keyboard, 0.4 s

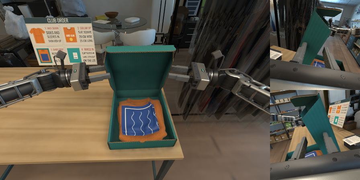R 143 259 394, -97 -2 22, 23 -4 97, 44. L -111 257 392, 96 -2 26, 26 5 -96, 44. Base. Head 0 42. Camera 1308, 0 67 74, 100 0 0

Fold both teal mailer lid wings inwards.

R> d6 f7 s13 q13 l1 L> a6 f8 s13 k1 e13 x1
